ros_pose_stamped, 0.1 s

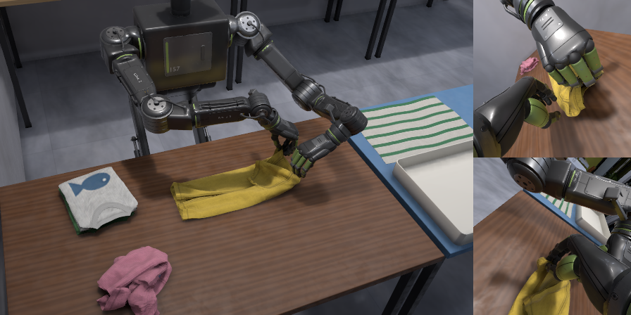R 406 226 91, -1 -1 -100, 8 100 -1, 0, tips 16 42 123, 21 57 125, 5 57 125, -13 52 122, -28 54 110. L 513 247 88, 0 -18 -98, 0 98 -18, 22, tips 15 -29 125, 21 -66 126, 4 -65 125, -12 -65 121, -28 -65 109. Base. Camera 1447 -396 1138, -67 30 -68, 36 93 6
right_pose: {position: {x: 0.4061, y: 0.2261, z: 0.0911}, orientation: {x: -0.038, y: -0.999, z: 0.006, w: 0.006}}
right_gripper: {position: 0.0004}
right_thumb: {thumb_x: 0.0160, thumb_y: 0.0415, thumb_z: 0.1232}
right_index: {index_x: 0.0211, index_y: 0.0571, index_z: 0.1252}
right_middle: {middle_x: 0.0045, middle_y: 0.0567, middle_z: 0.1252}
right_ring: {ring_x: -0.0129, ring_y: 0.0516, ring_z: 0.1220}
right_little: {little_x: -0.0278, little_y: 0.0540, little_z: 0.1096}
left_pose: {position: {x: 0.5128, y: 0.2471, z: 0.0883}, orientation: {x: 0.001, y: 0.996, z: -0.091, w: 0.002}}
left_gripper: {position: 0.0217}
left_thumb: {thumb_x: 0.0148, thumb_y: -0.0286, thumb_z: 0.1245}
left_index: {index_x: 0.0210, index_y: -0.0659, index_z: 0.1256}
left_middle: {middle_x: 0.0039, middle_y: -0.0647, middle_z: 0.1254}
left_ring: {ring_x: -0.0123, ring_y: -0.0654, ring_z: 0.1214}
left_little: {little_x: -0.0279, little_y: -0.0654, little_z: 0.1093}
base: {forward: 0.0000, left: 0.0000, turn_left: 0.000}

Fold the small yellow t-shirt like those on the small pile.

right_pose: {position: {x: 0.4062, y: 0.2259, z: 0.0912}, orientation: {x: -0.038, y: -0.999, z: 0.006, w: 0.006}}
right_thumb: {thumb_x: 0.0157, thumb_y: 0.0481, thumb_z: 0.1208}
right_index: {index_x: 0.0206, index_y: 0.0520, index_z: 0.1235}
right_middle: {middle_x: 0.0038, middle_y: 0.0545, middle_z: 0.1240}
right_ring: {ring_x: -0.0129, ring_y: 0.0514, ring_z: 0.1220}
right_little: {little_x: -0.0277, little_y: 0.0543, little_z: 0.1096}
left_pose: {position: {x: 0.5102, y: 0.2543, z: 0.0841}, orientation: {x: 0.001, y: 0.993, z: -0.121, w: 0.002}}
left_gripper: {position: 0.0421}
left_thumb: {thumb_x: 0.0148, thumb_y: -0.0146, thumb_z: 0.1245}
left_index: {index_x: 0.0210, index_y: -0.0789, index_z: 0.1256}
left_middle: {middle_x: 0.0039, middle_y: -0.0797, middle_z: 0.1254}
left_ring: {ring_x: -0.0123, ring_y: -0.0794, ring_z: 0.1214}
left_little: {little_x: -0.0280, little_y: -0.0814, little_z: 0.1093}
base: {forward: 0.0000, left: 0.0002, turn_left: 0.000}
